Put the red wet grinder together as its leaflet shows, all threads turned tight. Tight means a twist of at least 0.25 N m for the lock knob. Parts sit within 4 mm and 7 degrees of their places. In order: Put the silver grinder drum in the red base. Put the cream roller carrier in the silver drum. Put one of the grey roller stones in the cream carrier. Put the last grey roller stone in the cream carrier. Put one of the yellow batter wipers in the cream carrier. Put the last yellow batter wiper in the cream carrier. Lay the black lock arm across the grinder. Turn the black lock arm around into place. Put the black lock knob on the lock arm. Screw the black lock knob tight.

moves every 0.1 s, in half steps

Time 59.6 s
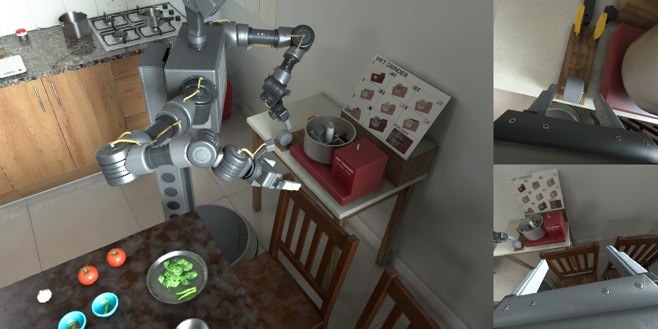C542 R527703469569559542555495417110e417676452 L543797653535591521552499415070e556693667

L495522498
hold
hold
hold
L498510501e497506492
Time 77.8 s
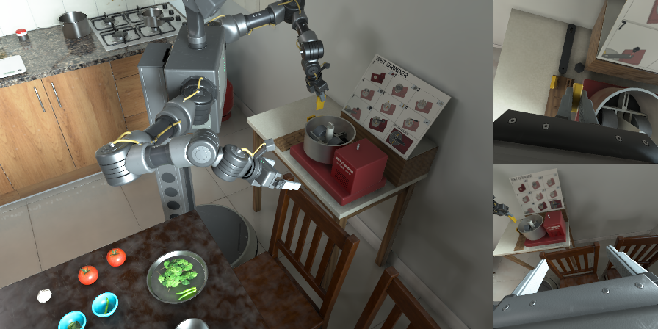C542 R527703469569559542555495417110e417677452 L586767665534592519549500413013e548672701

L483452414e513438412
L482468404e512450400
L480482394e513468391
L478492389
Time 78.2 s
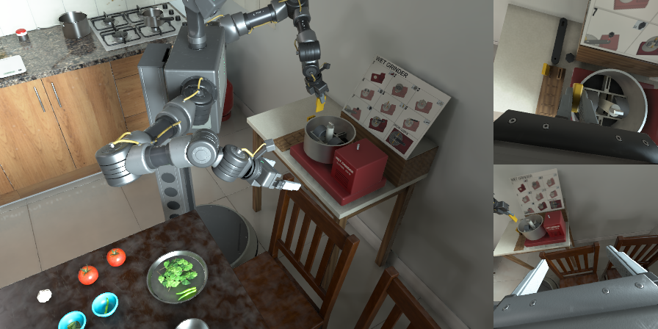C542 R527703469569559542555495417110e417677452 L582760647534592520549500413013e551662682

L478498387e507490385
L478502387e498486379
L481508396e493492389
L481518409
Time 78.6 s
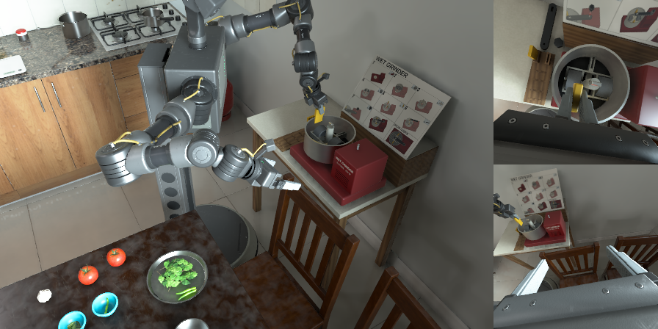C542 R527703468569559542555495417110e417677452 L578760625534592520549501413013e551660660

L486530426
L490538444
L494544462
L496548478
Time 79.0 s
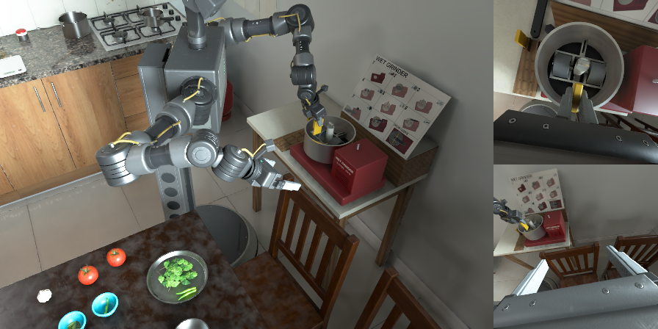C542 R527703469569559542555495417110e417677452 L576767613534592520549501413013e551667648

L498544490
L499538496
L498526501
L499518503
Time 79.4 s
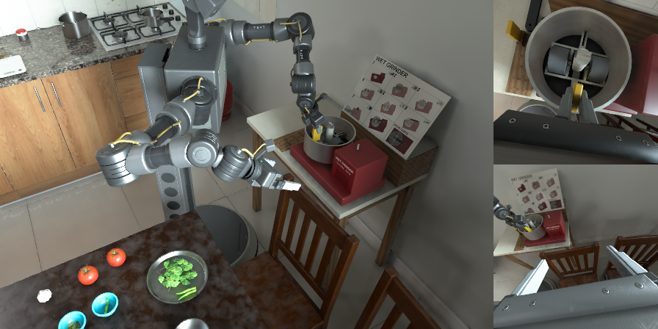C542 R527703469569559542555495417110e417677452 L576774612534592520549501413013e552673645

hold
hold
hold
L500500500
L500504500
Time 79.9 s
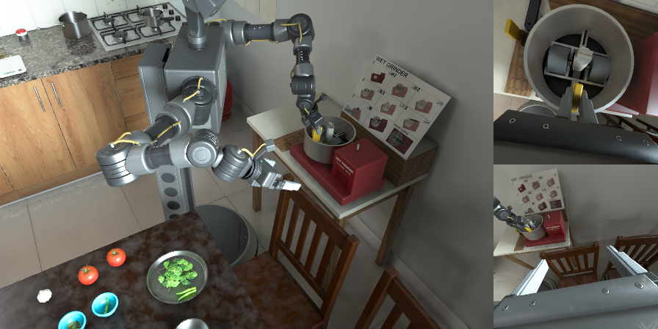C542 R527703469569559542555495417110e417677452 L576775612534592520549500413013e552674645

L497508499
L497512499
L500512500
L501512502
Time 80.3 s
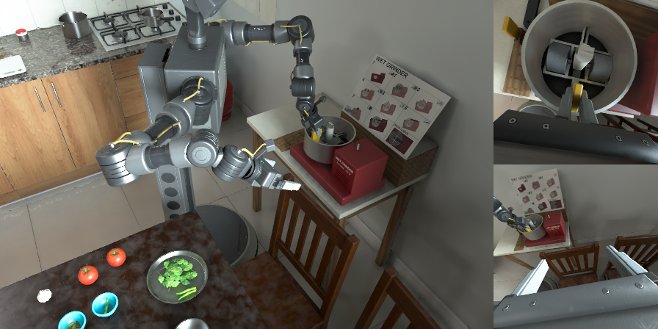C542 R527703469569559542555495417110e417677452 L576778612534592520549500413013e552675645

L501512502499500498500
L500512500
L500512500
L500512500
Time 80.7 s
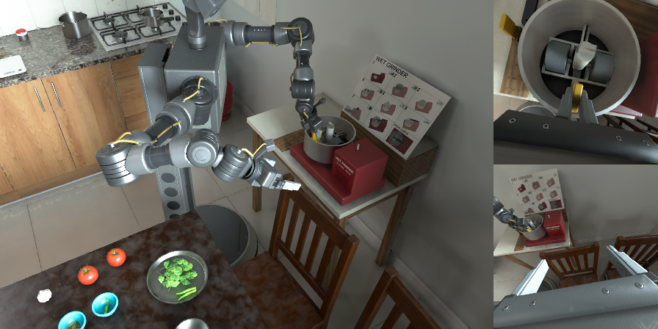C542 R527703469569559542555495417110e417677452 L576780612535592519549500413013e552677645

L500512500
L500512500
L501512502
L499512503
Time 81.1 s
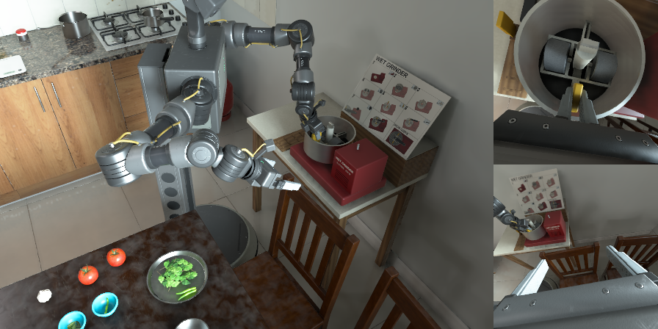C542 R527703469569559542555495417110e417677452 L576783612535592519549500413013e552679644

L498512501
L500512500
L500512500
L500512500
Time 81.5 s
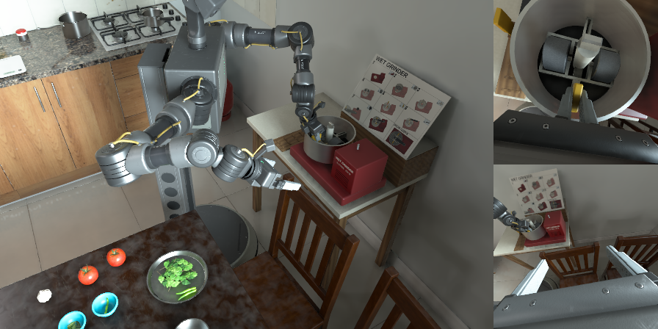C542 R527703469569559542555495417110e417677452 L576785612535592519549500413013e553681644

L500512500e499506492
L500512500e499506492
L500512500e499504498
hold
